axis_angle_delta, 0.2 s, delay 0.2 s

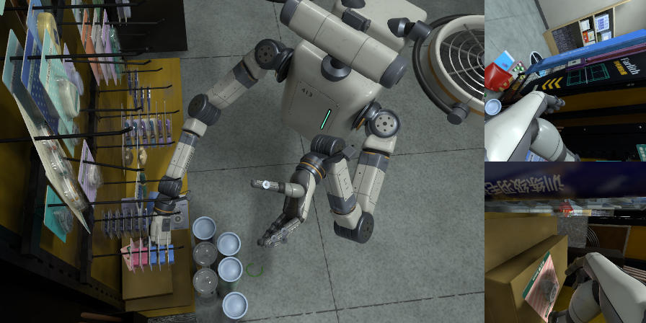R 655 -181 118, 69 -32 -65, 43 90 1, 46, tips 15 5 124, 16 88 125, 6 44 74, -10 40 66, -21 39 60. L 499 96 641, 81 -53 24, -58 -72 38, 96, tips 15 12 123, 21 -106 124, 4 -106 125, -13 -107 122, -28 -104 102. Camera 741 181 1381, -37 -22 -90, -62 78 6

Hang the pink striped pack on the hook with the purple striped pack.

right position: 0.4 -0.3 -0.5; rotation: 0.53 -0.65 0.54 0.1; gripper: 4.6; thumb: 0.0 0.0 0.0; index: 0.0 0.0 0.0; middle: 0.0 0.0 0.0; ring: 0.0 0.0 0.0; little: 0.0 0.0 0.0
